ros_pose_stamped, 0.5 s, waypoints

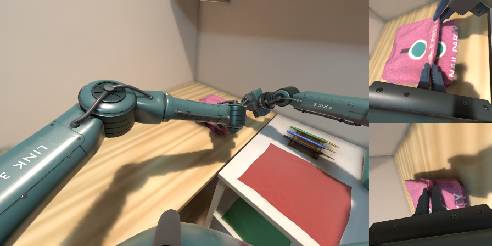R 649 -338 852, 71 29 -64, -52 -40 -76, 7. L 556 -221 854, 74 -24 -63, -65 -50 -57, 6. Base. Camera 115 -8 1203, 78 -7 -63, -9 -100 0
right_pose: {position: {x: 0.6492, y: -0.3380, z: 0.8520}, orientation: {x: -0.793, y: 0.437, z: -0.267, w: 0.331}}
right_gripper: {position: 0.0067}
left_pose: {position: {x: 0.5560, y: -0.2213, z: 0.8536}, orientation: {x: -0.760, y: 0.489, z: -0.414, w: 0.111}}
left_gripper: {position: 0.0058}
base: {forward: 0.0000, left: 0.0000, turn_left: 0.000}

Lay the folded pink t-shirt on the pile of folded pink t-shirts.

right_pose: {position: {x: 0.6357, y: -0.3581, z: 0.8459}, orientation: {x: -0.785, y: 0.451, z: -0.275, w: 0.324}}
right_gripper: {position: 0.0049}
left_pose: {position: {x: 0.5464, y: -0.2388, z: 0.8483}, orientation: {x: -0.755, y: 0.501, z: -0.411, w: 0.099}}
left_gripper: {position: 0.0043}
base: {forward: 0.0000, left: 0.0001, turn_left: 0.000}
